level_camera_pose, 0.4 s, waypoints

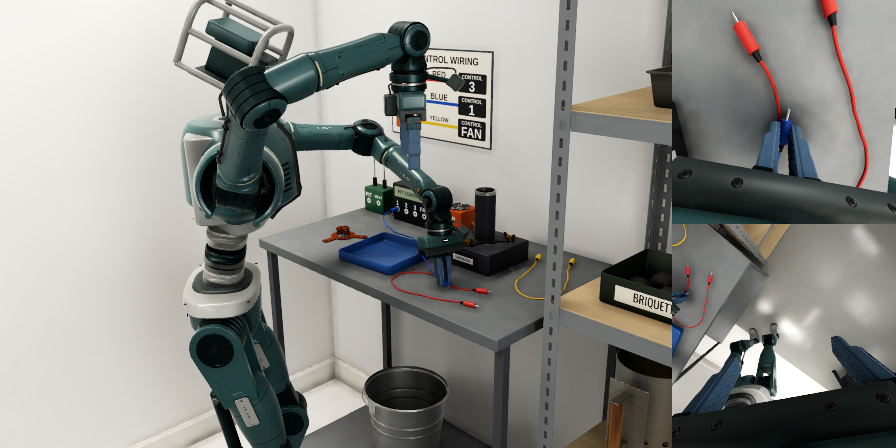R 122 311 1298, 0 100 0, 3 0 -100, 110. L 242 737 1699, 6 99 -15, -93 0 -37, 12. Base. Camera 752, -2 32 95, 100 5 0
R531578575500600500503500400110 L561684675506599485407500463012 B500500500

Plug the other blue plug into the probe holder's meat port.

L558674680504599484404500473000
